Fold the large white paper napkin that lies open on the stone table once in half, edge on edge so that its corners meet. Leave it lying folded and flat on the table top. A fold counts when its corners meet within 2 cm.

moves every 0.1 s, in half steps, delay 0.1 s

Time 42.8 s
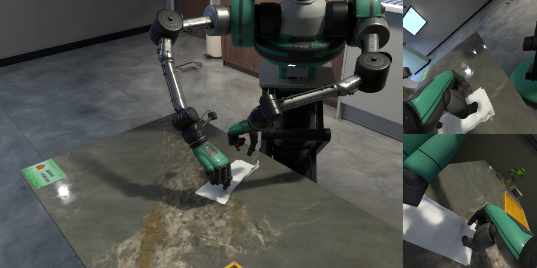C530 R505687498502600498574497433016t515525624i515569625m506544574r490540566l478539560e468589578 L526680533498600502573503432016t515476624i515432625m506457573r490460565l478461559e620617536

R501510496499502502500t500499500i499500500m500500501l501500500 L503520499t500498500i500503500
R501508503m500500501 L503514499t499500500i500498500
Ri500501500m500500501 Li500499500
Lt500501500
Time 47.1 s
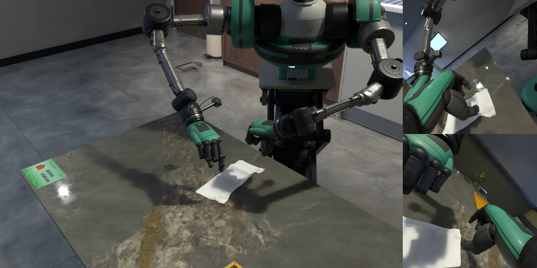C530 R502669501514594468544465417029t515517624i515577625m506543574r490540566l479539560e458588601 L537670523474594523569535436028t515483624i515423626m506457574r490460566l478461559e633623535

R471464524481522487500t500496500 L524464485516500516500e516500503
R482478515488512492500i500503500 L516478491509500510500t500504500i500497500e508496501
R489490509495506496500t500498500 L508490494
R493496508i500501500 L506496496502500501500
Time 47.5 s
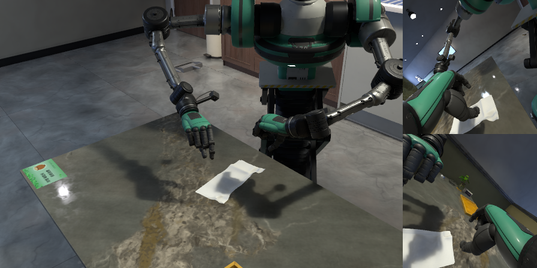C530 R497663504515588455530453417035t515513624i515581625m506543574r490540566l479539560e456594616 L541663521465588532565547440034t515487624i515419626m506457574r490460566l478461559e637624536

R492492506498502499500 L506494496
R492492506 L508492496502500501500
R494492506498502499500 L508492496
R494492506 L506492496501500503500
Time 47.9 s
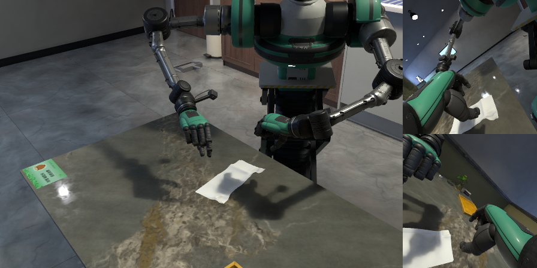C530 R495662505515588454528452417036t515512624i515582625m506543574r490540566l479539560e456596619 L542662520465588532564548441036t514488624i515419626m506457574r490460566l478461559e638624536

R492492506498502499500 L506494496
R492492504 L505494498502500501500
R494492506498502499500 L508492496502500501500
R490490509 L510490495
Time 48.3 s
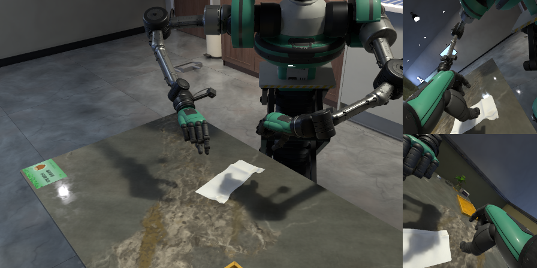C530 R493660506515587453527450417036t515512624i515582625m506543574r490540566l479539560e456596622 L543661519464587533564550441036t514488624i515419626m506457574r490460566l478461559e639624536

R488488511 L510490495
R491494508
L503498499
hold
